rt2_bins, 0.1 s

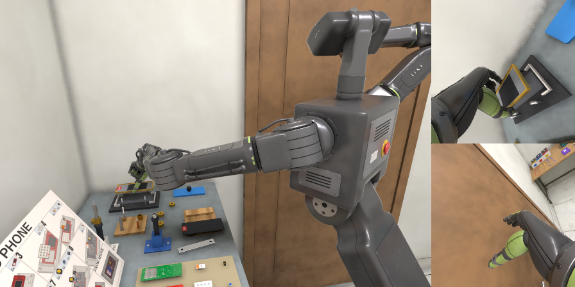R 218 -383 585, 82 -55 -15, -57 -80 -20, 96, tips 15 -12 123, 21 106 124, 4 106 125, -13 107 122, -28 104 102. L 703 311 82, 29 42 -86, -82 57 0, 44, tips 16 -7 125, 15 -87 125, 6 -45 63, -10 -43 56, -22 -42 51. Base. Camera -229 715 578, 69 -65 -32, -69 -73 -2

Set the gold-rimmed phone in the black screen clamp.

0 128 128 128 128 128 128 0 128 128 128 128 128 128 128 128 128 128 128 128 128 128 128 129 129 125 128 128 128 178 128 128 128 128 128 128 128 128 128 128 128 128 128 128 128 128 128 128
